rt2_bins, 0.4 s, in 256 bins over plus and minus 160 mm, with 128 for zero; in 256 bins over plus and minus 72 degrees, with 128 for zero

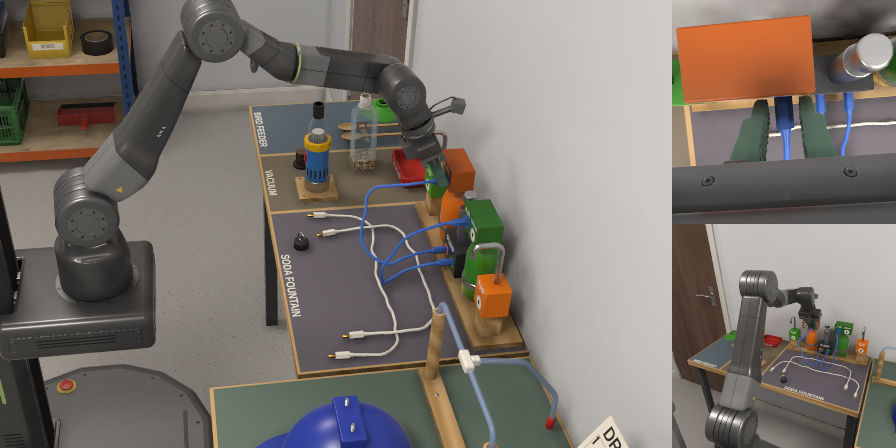R 758 2 192, 43 0 -90, 0 -100 0, 24. Base. Camera 269 -1474 1209, 15 79 -60, 99 -16 3

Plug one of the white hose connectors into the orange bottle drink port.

0 125 128 132 128 128 128 196 128 128 128
